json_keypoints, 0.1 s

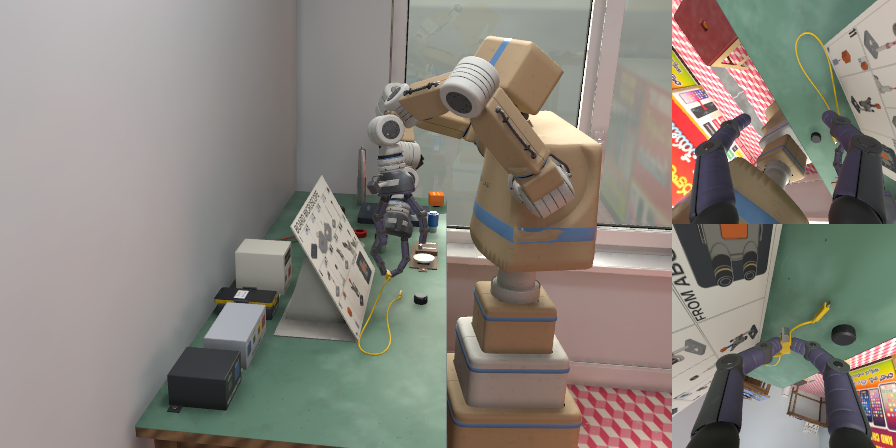R 344 66 73, 17 51 -85, -96 -10 -25, 5, tips 0 -9 144, 0 13 145. L 327 249 232, -18 20 -96, 77 -57 -27, 85, tips 0 54 148, 0 -48 149. Base. Camera 480 1769 785, 0 -95 -33, -100 0 1
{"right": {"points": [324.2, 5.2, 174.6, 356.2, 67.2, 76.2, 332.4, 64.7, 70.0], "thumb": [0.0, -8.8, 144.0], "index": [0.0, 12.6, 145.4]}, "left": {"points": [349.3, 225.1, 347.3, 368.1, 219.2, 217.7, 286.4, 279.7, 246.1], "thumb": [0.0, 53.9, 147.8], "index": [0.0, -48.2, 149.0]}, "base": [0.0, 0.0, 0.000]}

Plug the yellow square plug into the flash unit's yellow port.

{"right": {"points": [325.0, 7.3, 184.0, 349.4, 79.4, 90.7, 332.0, 72.9, 83.3], "thumb": [0.0, 22.1, 123.3], "index": [0.0, -33.0, 109.9]}, "left": {"points": [358.0, 219.9, 341.6, 369.8, 224.3, 210.6, 274.7, 259.9, 247.9], "thumb": [0.0, 51.9, 145.8], "index": [0.0, -48.4, 146.4]}, "base": [0.0, 0.1, 0.000]}
